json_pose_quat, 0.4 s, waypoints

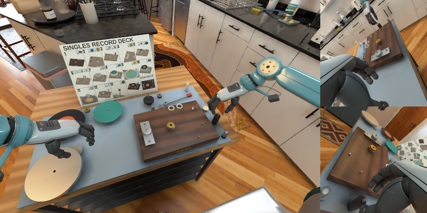R 430 -384 101, -1 0 -100, 35 94 -1, 39, tips 15 20 124, 24 74 125, 6 74 125. L 390 148 173, 1 1 -100, -41 91 0, 50, tips 15 -15 124, 24 -80 125, 6 -79 125. Base. Head -18 49. Camera 143 -24 560, 63 -20 -75, -30 -95 0
{"right": {"position": [0.430, -0.384, 0.101], "rotation": [0.005, -0.177, -0.984, 0.002], "gripper": 0.039, "thumb": [0.015, 0.020, 0.124], "index": [0.024, 0.074, 0.125], "middle": [0.006, 0.074, 0.125]}, "left": {"position": [0.390, 0.148, 0.173], "rotation": [0.003, -0.210, 0.978, 0.002], "gripper": 0.050, "thumb": [0.015, -0.015, 0.124], "index": [0.024, -0.080, 0.125], "middle": [0.006, -0.079, 0.125]}, "base": [0.000, 0.000, 0.000], "head": [-0.310, 0.848]}

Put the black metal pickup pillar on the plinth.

{"right": {"position": [0.430, -0.384, 0.072], "rotation": [0.001, -0.176, -0.984, 0.002], "gripper": 0.035, "thumb": [0.015, 0.023, 0.124], "index": [0.024, 0.071, 0.125], "middle": [0.006, 0.071, 0.125]}}
